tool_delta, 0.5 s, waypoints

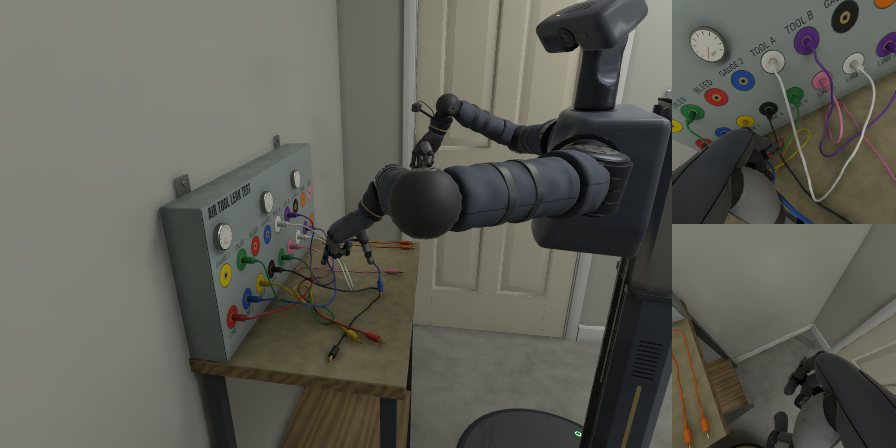R 260 320 1298, -14 85 -50, -40 42 82, 11, tips 17 28 106, 17 66 108, 6 43 74, -10 40 66, -22 39 60. L 6 410 857, 1 99 10, 100 0 -6, 65, tips 15 8 124, 15 -101 125, 6 -44 75, -10 -40 66, -21 -39 60. Base. Camera 1369, -2 35 94, 100 5 0

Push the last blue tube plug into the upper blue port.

R500500500500500500499t500500500i500500500m500500500l500500500 L506506473500500500499t500499501i501499499m501501499r500500500l500500500 B500500500
